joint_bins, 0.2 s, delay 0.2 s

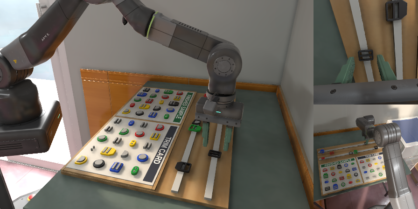R joints 23 63 47 0 70 -81, 664 -325 54, 0 0 -100, -85 53 0, 44. Torso joints 430. Camera 430 -854 439, 13 89 -43, 99 -15 -2

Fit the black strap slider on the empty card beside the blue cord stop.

128 130 129 128 125 128 102 128
